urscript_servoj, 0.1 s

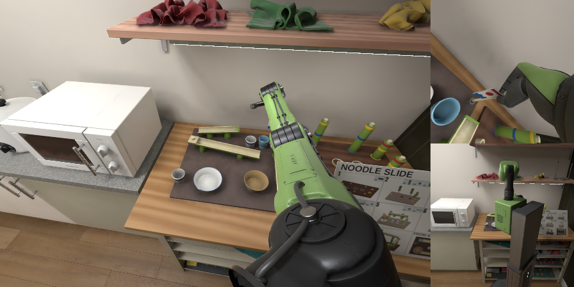R joints 47 50 34 -61 8, 472 -749 160, -34 -29 -89, 65 -76 0, 0, tips 15 37 124, 16 56 125, 6 44 70, -10 41 62. Torso joints 765. Base. Head -40 45. Camera 112 -53 694, 54 -45 -70, -64 -77 0
servoj([0.8249, 0.8735, 0.5981, -1.0576, 0.1453])
rq_move(255)
set_thumb([0.015, 0.037, 0.124])
set_index([0.016, 0.056, 0.125])
set_middle([0.006, 0.044, 0.070])
set_ring([-0.010, 0.041, 0.062])
set_torso([0.765])
set_base([0.000, 0.000, 0.0000])
set_head([-0.6962, 0.7818])

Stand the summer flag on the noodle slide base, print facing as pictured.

servoj([0.8231, 0.8735, 0.5993, -1.0576, 0.1462])
set_thumb([0.015, 0.040, 0.123])
set_index([0.016, 0.053, 0.124])
